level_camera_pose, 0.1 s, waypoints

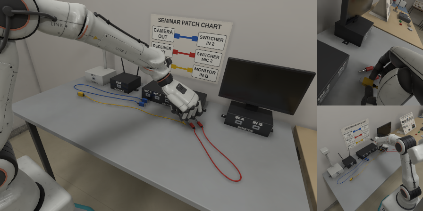R 142 438 646, 11 97 20, 88 0 -47, 6, tips 25 48 154, 25 86 157, 9 64 90, -15 61 81, -31 59 73. Base. Camera 467, 3 51 86, 100 -6 0
R536610412511597520588500453006t500500500i500500500m500500500r500500500l500500500 B500500500

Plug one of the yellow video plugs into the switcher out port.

R541611420513597521587499450000t501504498i501495498m500499500l500500499
